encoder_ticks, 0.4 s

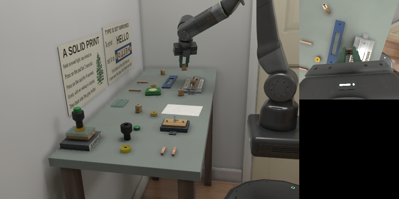R joints 15 22 96 -25 51 71, 483 -252 96, 13 -37 -92, -95 -31 -1, 19. Torso joints 295. Base. Camera 289 1219 441, 24 -91 -33, -97 -23 -6
2221,2303,3139,1765,2627,2853,19,295,0,0,2048

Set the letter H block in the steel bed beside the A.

2195,2278,3227,1728,2663,3117,15,295,0,0,2048
